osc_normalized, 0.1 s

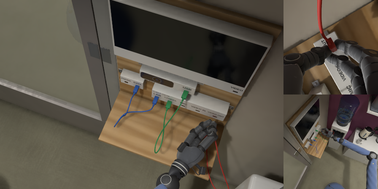R 1092 235 173, 67 74 -6, -44 33 -84, 0, tips 0 -9 175, 15 15 179, -15 2 174. Base. Camera 804 -200 1398, 4 43 -90, 100 -8 1

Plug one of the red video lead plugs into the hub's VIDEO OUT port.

[-0.011, -0.015, -0.003, -0.005, -0.007, -0.104, 1.00, 0.000, 0.013, -0.008, 0.000, -0.009, -0.006, 0.000, -0.006, -0.009, 0.000, 0.000, 0.000]
